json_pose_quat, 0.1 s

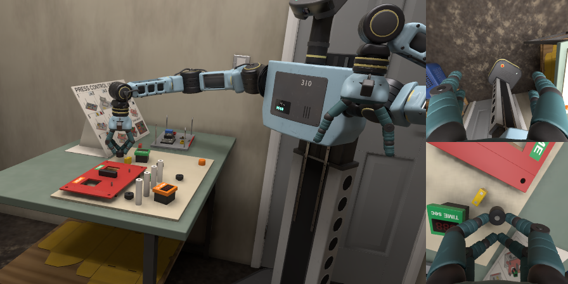R 495 -481 851, 0 0 -100, 93 -38 0, 22, tips 19 -19 131, 19 19 131, -19 7 127, -19 -6 127. L 301 300 1091, 0 0 -100, 48 -88 0, 112, tips 19 66 131, 19 -66 131, -19 -66 131, -19 66 131. Base. Camera 896 601 1237, -59 -76 -28, -80 59 9
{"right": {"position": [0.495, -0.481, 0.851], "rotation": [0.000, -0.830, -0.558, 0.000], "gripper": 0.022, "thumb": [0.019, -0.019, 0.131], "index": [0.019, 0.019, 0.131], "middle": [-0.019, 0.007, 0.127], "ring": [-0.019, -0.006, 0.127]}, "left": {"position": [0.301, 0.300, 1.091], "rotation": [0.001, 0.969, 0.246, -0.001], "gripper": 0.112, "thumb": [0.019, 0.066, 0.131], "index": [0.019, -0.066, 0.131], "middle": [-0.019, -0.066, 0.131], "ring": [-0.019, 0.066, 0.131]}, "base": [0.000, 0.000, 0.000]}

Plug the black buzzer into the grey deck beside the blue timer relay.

{"right": {"position": [0.495, -0.481, 0.882], "rotation": [0.001, -0.830, -0.558, 0.000], "gripper": 0.007, "thumb": [0.019, -0.009, 0.128], "index": [0.019, 0.004, 0.126], "middle": [-0.019, 0.006, 0.126], "ring": [-0.019, -0.005, 0.126]}, "base": [0.000, 0.000, 0.001]}
